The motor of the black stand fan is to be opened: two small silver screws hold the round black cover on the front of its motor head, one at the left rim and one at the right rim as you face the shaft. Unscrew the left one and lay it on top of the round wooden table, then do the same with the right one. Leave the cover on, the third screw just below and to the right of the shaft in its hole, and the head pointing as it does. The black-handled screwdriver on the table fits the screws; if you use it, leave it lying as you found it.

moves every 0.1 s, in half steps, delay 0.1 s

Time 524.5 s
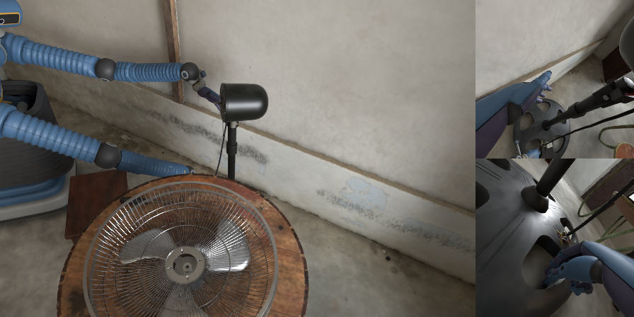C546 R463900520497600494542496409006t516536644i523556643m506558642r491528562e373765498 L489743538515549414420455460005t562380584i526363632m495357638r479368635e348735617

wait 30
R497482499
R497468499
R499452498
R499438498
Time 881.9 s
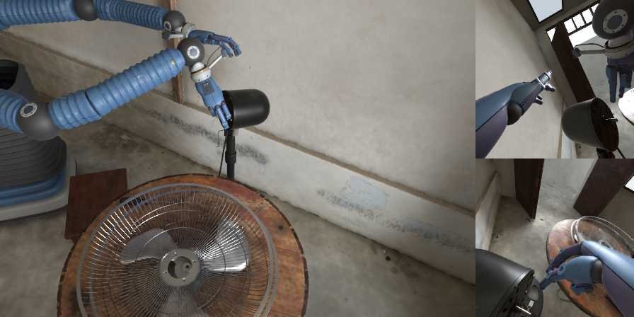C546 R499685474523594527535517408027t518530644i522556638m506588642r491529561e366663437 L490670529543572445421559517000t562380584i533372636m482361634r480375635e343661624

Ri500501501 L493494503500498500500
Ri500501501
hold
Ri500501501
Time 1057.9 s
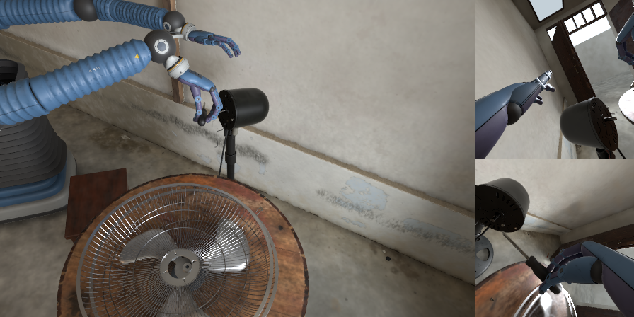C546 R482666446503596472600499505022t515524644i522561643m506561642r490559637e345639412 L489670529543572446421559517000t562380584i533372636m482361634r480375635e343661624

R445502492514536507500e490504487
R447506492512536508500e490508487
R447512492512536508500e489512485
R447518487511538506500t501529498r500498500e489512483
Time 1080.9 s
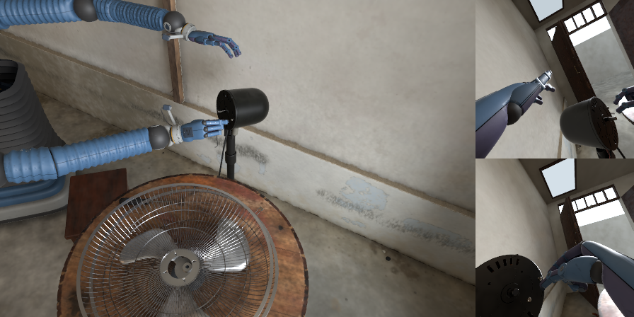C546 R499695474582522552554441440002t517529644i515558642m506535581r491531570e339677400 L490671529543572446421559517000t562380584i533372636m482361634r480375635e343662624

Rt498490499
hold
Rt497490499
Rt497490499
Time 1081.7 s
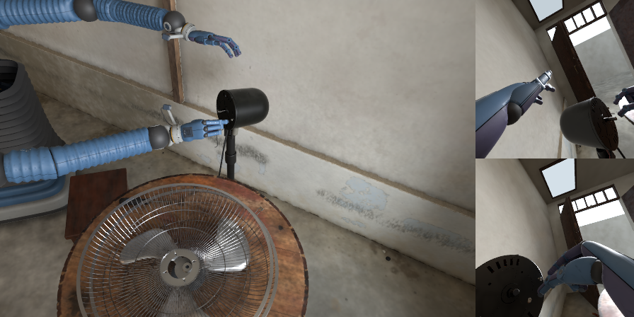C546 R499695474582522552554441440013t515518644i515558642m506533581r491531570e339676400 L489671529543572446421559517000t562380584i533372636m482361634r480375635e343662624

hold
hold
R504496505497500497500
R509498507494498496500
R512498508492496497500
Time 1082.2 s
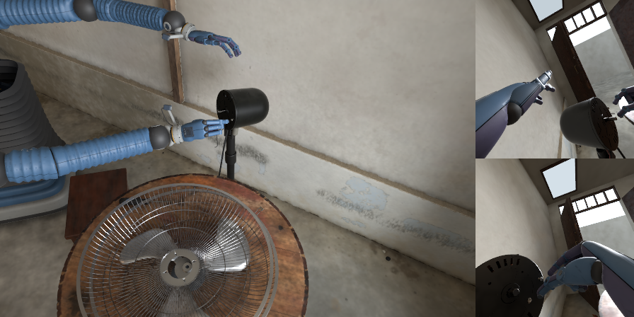C546 R500695475583522552553439441014t515516645i515558642m506533581r491531570e340677400 L489670529543572446421559517000t562380584i533372636m482361634r480375635e343662624

R513496505492496497500
R509496505493498499500
R506498504495498498500
R503496503497498497500
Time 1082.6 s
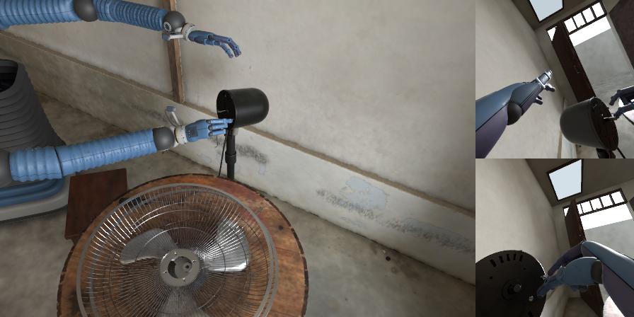C546 R503696476582523553554435446014t515516645i515558642m506533581r491531570e342677402 L490671529543572446421559517000t562380584i533372636m482361634r480375635e343662624

R503496503
Re508500510
hold
hold
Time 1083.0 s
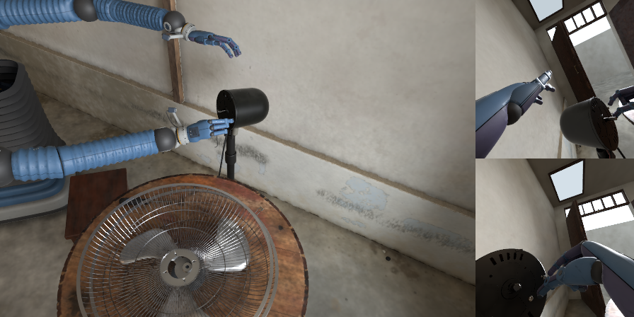C546 R504696476581523553554434447014t515516645i515558642m506533581r491531570e343677403 L490671529543572446421559517000t562380584i533372636m482361634r480375635e343662624

hold
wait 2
R499496503
R500494504
R502494506
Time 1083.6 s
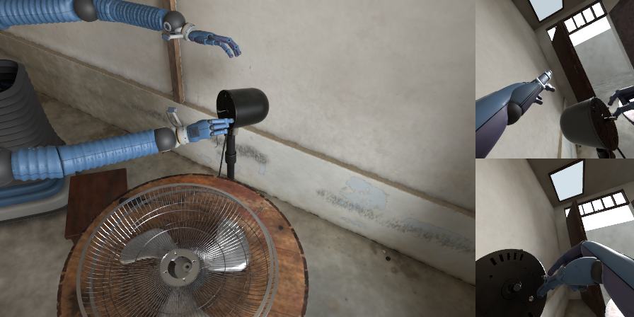C546 R504696476581523553553434447014t515516645i515558642m506533581r491531570e343677403 L490671529543572446421559517000t562380584i533372636m482361634r480375635e343662624

R502494506
R502494506
R502494504
R502494504
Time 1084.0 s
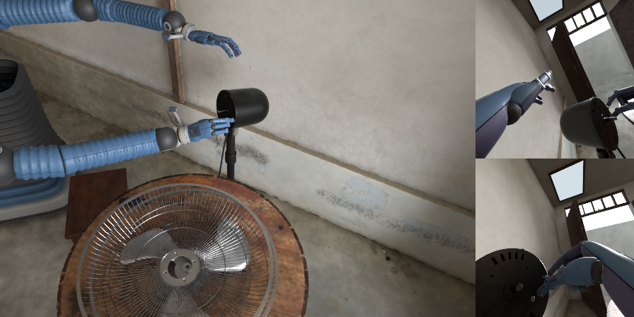C546 R505696477581523553553434447014t515516645i515558642m506533581r491531570e344677404 L490671529543572446421559517000t562380584i533372636m482361634r480375635e343662624

R502494504
hold
hold
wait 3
R488492498
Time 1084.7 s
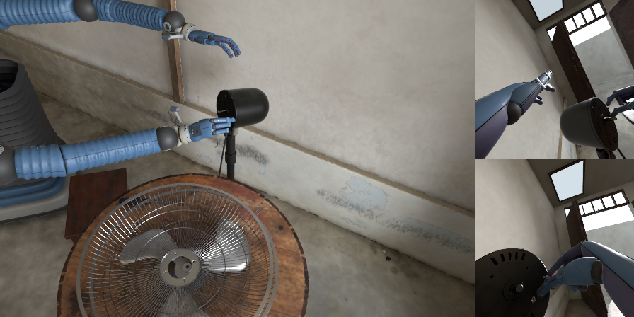C546 R505696477581523553553434447014t515516645i515557641m506533581r491531570e344677405 L489671529543572446421559517000t562380584i533372636m482361634r480375635e343662624

R480490493
R476488488
R477490490
R484492493
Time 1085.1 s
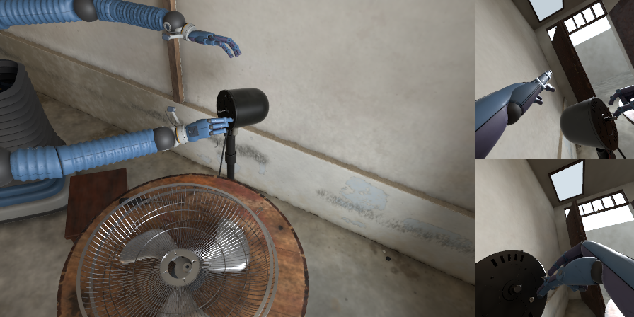C546 R502695476581523553553434447014t515516645i515558642m506533581r491531570e342677402 L490671529543572446421559517000t562380584i533372636m482361634r480375635e343662624

hold
hold
hold
hold
R479492491
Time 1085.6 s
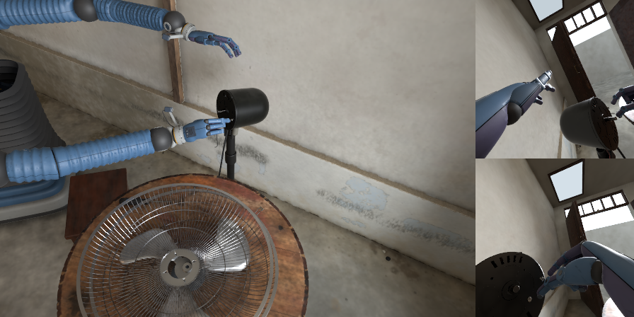C546 R501695475581523553553434447014t515516645i515558642m506533581r491531570e340677401 L490671529543572446421559517000t562380584i533372636m482361634r480375635e343662624

R459488480
R437482468e455494460
R424480462e443492452 L492494501
R421480461e439496452
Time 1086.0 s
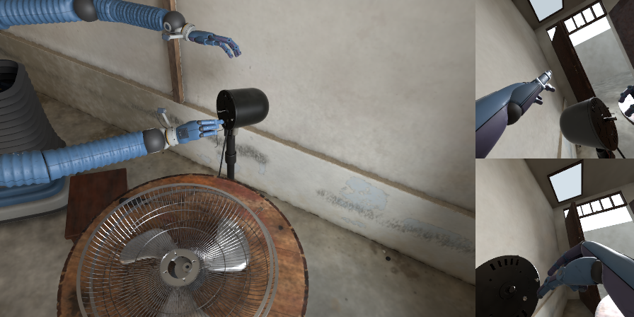C546 R493694471582523553553434447014t515516645i515558642m506533581r491531570e334676395 L490671529543572446421559517000t562380584i533372636m482361634r480375635e343662624

R430486466e444500458
R446486475
R463490483 L494496502
R479492491
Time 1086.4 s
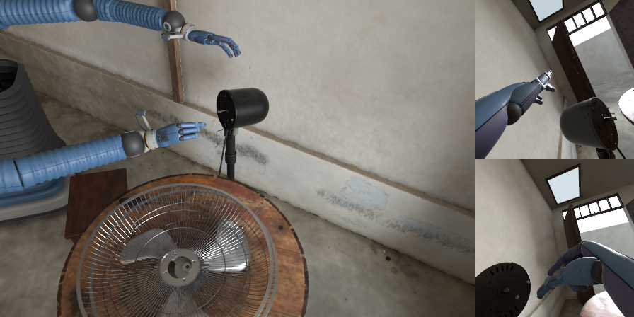C546 R479691464582523553553434447014t515516645i515558642m506533581r491531570e321675385 L489671529543572446421559517000t562380584i533372636m482361634r480375635e343662624

hold
hold
hold
R497494503
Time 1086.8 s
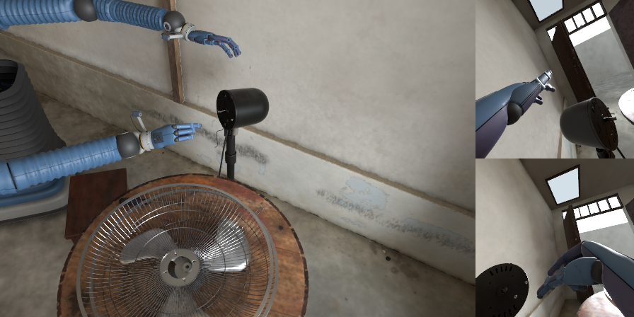C546 R477691462581523553553434447014t515516645i515558642m506533581r491531570e319675384 L489671529543572446421559517000t562380584i533372636m482361634r480375635e343662624

R497492508500496500500
R498490516498492501500 L494494502
R500488526498488501500
R500486537499484503500
R498484546500480504500
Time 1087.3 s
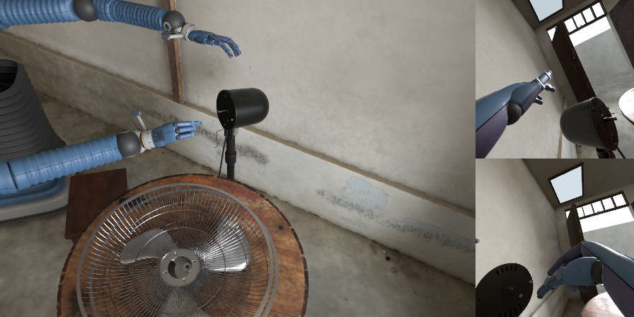C546 R477690465578524557556434450014t515516645i515558642m506533581r491531570e319675384 L489670529543572446421559517000t562380584i533372636m482361634r480375635e343662624

R496484554498476505500 L494496500
R497486560497472508500e524494516
R494488565496470510500e527492519
R491490568493470516500e531494522
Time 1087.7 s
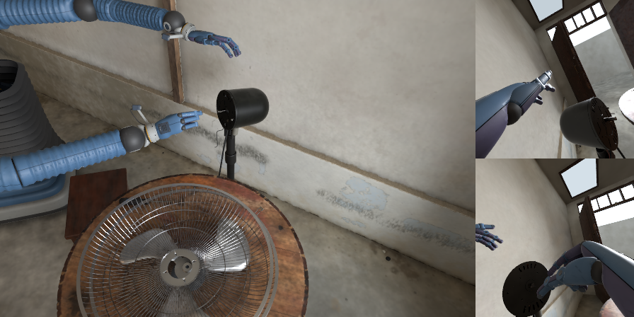C546 R476688477566528570567436461015t515516645i515558642m506533581r491531570e322674386 L489671529543572446421559517000t562380584i533372636m482361634r480375635e343662624

R489496567491470519500e528496521
R486500566488470522500e528498521
R486506560485472526500
R487508553482478529500
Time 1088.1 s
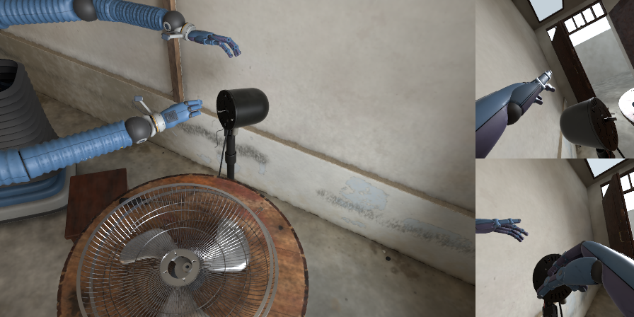C546 R473689491545540580581445482015t515516645i515558642m506533581r491531570e327671390 L489670529543572446421559517000t562380584i533372636m482361634r480375635e343662624

R489512541479484533500e530490525
R489510531476490536500e533496528
R493524516473496539500e536502530
R500520504470504538500e531496528
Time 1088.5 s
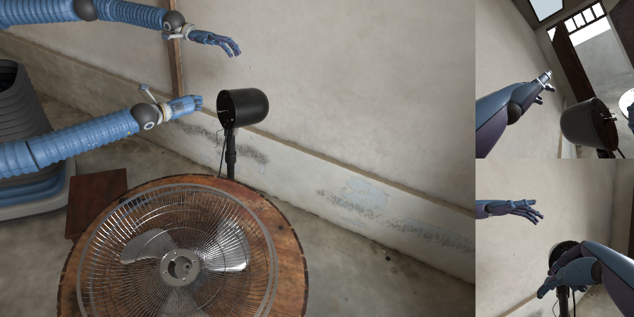C546 R471694499523559577594465499015t515516645i515558642m506533581r491531570e333669394 L489670529543572446421559517000t562380584i533372636m482361634r480375635e343661624

R503516492470512536500e534492531
R506508478469518534500e535488533
R509502468470524532500e533486532
R512496461468532528500e533486534
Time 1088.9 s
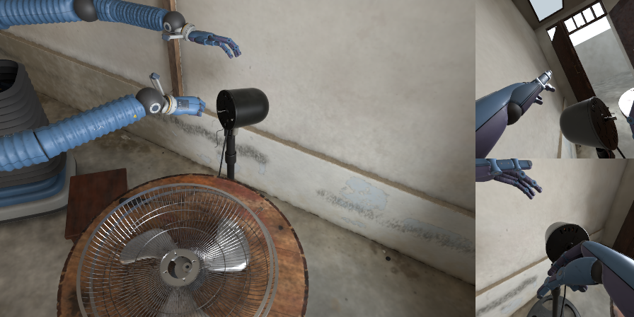C546 R471700497509578562600491497015t515516645i515558642m506533581r491531570e338667399 L489671529543572446421559517000t562380584i533372636m482361634r480375635e343662624

R513492453469538526500e531488533
R514482449472540520500e527490530
R510474446474542515500e527488530
R508472447475544513500e525490529
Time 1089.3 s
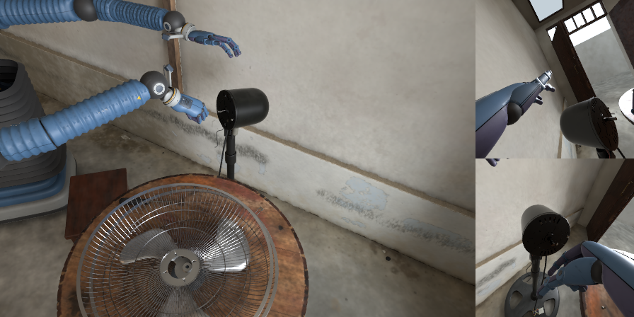C546 R474699486506590543595507471015t515516645i515558642m506533581r491531570e343663404 L489670529543572446421559517000t562380584i533372636m482361634r480375635e343661624

R507462448478544509500e525488529
R504462451479542507500e522488528
R501462456482540503500e525490529
R499460461483536501500e521492526
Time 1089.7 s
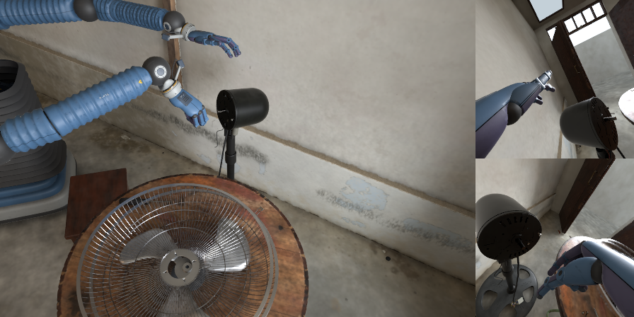C546 R476694473510596526581507441015t515516645i515558642m506533581r491531570e347660408 L489671529543572446421559517000t562380584i533372636m482361634r480375635e343662624

R497466467485530500500
R497470473488526498500
R496474480490522498500
R497480486493516499500
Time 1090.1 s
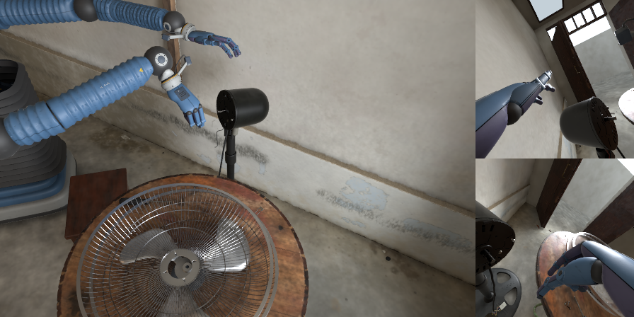C546 R477687465515598513565501424015t515516645i515558642m506533581r491531570e349658411 L489671529543572446421559517000t562380584i533372636m482361634r480375635e343662624

R497486493496508500500
hold
hold
R496494502500500500500
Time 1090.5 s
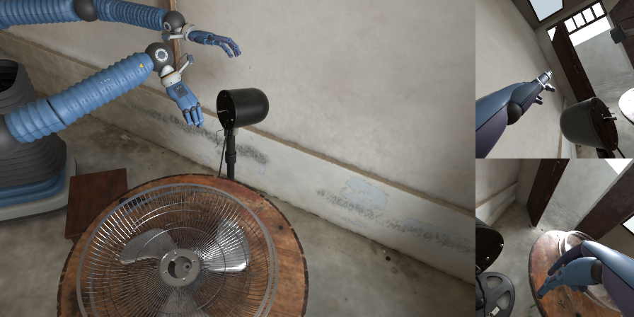C546 R477685462516598509559498419015t515516645i515558642m506533581r491531570e350656412 L489671529543572446421559517000t562380584i533372636m482361634r480375635e343662624

R496494502
hold
hold
R496494502
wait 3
R510500509
R527504519
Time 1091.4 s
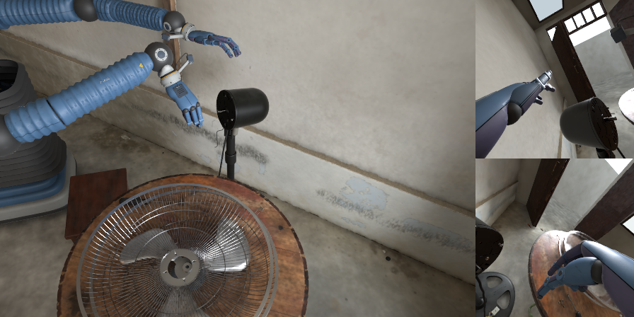C546 R476685462516598509559498419015t515516645i515558642m506533581r491531570e349656412 L489671529543572446421559517000t562380584i533372636m482361634r480375635e343662624

R546510528
R559512532 L494496502
R565514536
R563512537
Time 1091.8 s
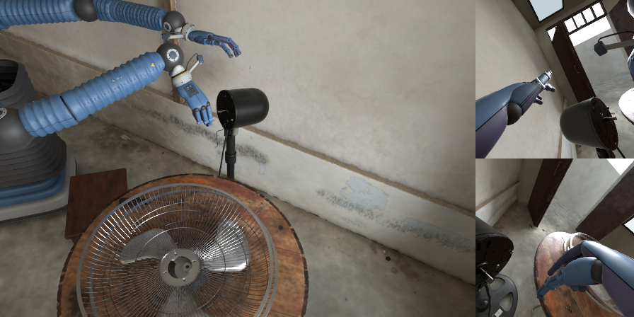C546 R486688467515598509559498419015t515516645i515558642m506533581r491531570e356657421 L489671529543572446421559517000t562380584i533372636m482361634r480375635e343662624

R558512535
R551510529e538502571
R540506523e525502557 L494494500
R526498515
